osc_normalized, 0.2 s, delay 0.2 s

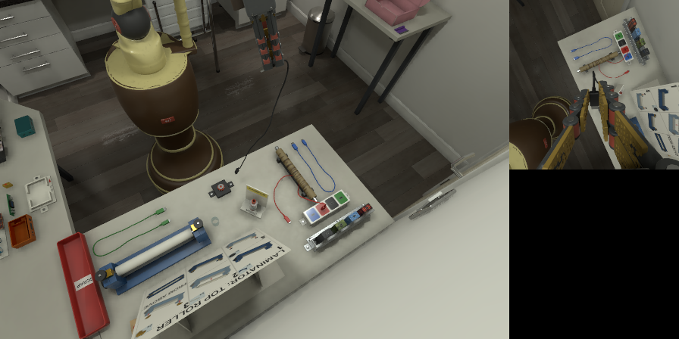R 612 285 1378, 8 28 -96, 97 -23 1, 15. Base. Camera 1048 53 1757, -43 21 -88, 37 93 4

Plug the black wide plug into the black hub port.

[-0.004, -0.004, 0.000, 0.000, 0.000, 0.000, 0.87, 0.000, 0.000, 0.000]
